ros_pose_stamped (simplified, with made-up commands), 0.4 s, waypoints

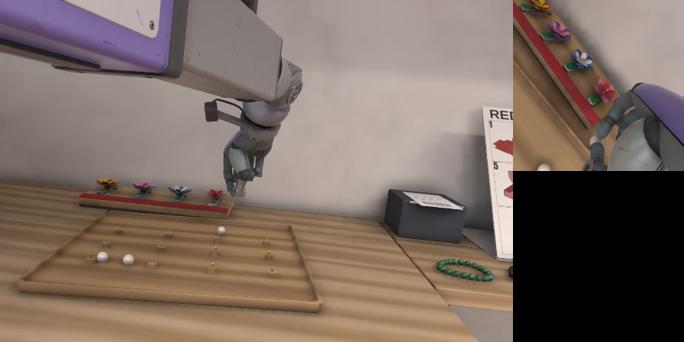R 825 -36 62, 0 0 -100, 88 48 0, 0, tips 18 36 104, 20 57 103, 7 34 79, -8 30 71, -17 31 64. Base. Camera 147 -200 225, 97 18 -16, 20 -98 9
pose: {position: {x: 0.8254, y: -0.0361, z: 0.0625}, orientation: {x: -0.510, y: -0.860, z: 0.002, w: 0.002}}
gripper: {position: 0.0000}
thumb: {thumb_x: 0.0178, thumb_y: 0.0363, thumb_z: 0.1041}
index: {index_x: 0.0195, index_y: 0.0573, index_z: 0.1032}
middle: {middle_x: 0.0066, middle_y: 0.0337, middle_z: 0.0794}
ring: {ring_x: -0.0078, ring_y: 0.0298, ring_z: 0.0714}
little: {little_x: -0.0172, little_y: 0.0310, little_z: 0.0637}
base: {forward: 0.0000, left: 0.0000, turn_left: 0.000}

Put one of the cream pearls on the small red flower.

pose: {position: {x: 0.8965, y: 0.0089, z: 0.0635}, orientation: {x: -0.620, y: -0.784, z: 0.002, w: -0.002}}
gripper: {position: 0.0002}
thumb: {thumb_x: 0.0180, thumb_y: 0.0372, thumb_z: 0.1026}
index: {index_x: 0.0194, index_y: 0.0556, index_z: 0.1026}
middle: {middle_x: 0.0066, middle_y: 0.0338, middle_z: 0.0796}
ring: {ring_x: -0.0084, ring_y: 0.0294, ring_z: 0.0715}
little: {little_x: -0.0165, little_y: 0.0311, little_z: 0.0639}
base: {forward: -0.0001, left: -0.0001, turn_left: 0.000}
